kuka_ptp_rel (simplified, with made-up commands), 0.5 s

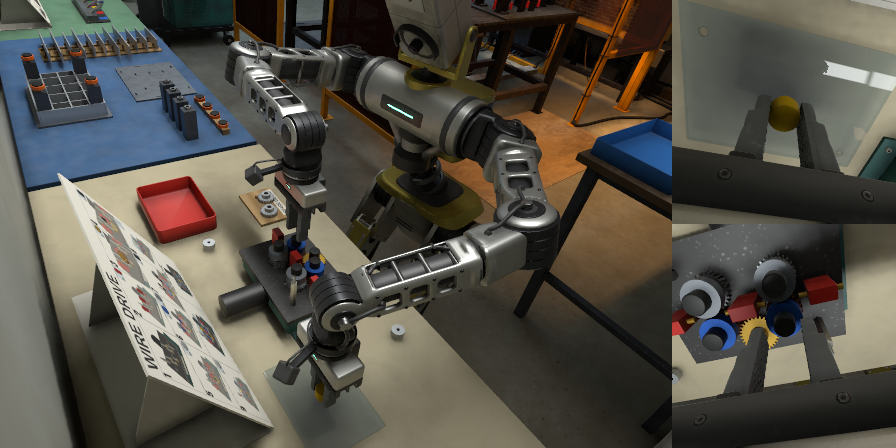R joints 101 6 -93 86 -79 89 -92, 415 46 944, 1 0 -100, -15 -99 0, 31. L joints 97 41 -110 67 101 -78 16, 552 304 853, 0 0 -100, -15 -99 0, 25. Torso joints 346. Base. Camera 857 584 1517, -56 -55 -62, -75 65 10

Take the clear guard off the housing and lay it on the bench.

R: PTP_REL {A1 -1.90, A2 0.11, A3 -1.45, A4 0.85, A5 -1.82, A6 -1.88, A7 0.57}
L: PTP_REL {A1 -1.01, A2 -0.12, A3 0.01, A4 -0.27, A5 -0.36, A6 0.88, A7 -0.05}
L: GRIP(0.0)
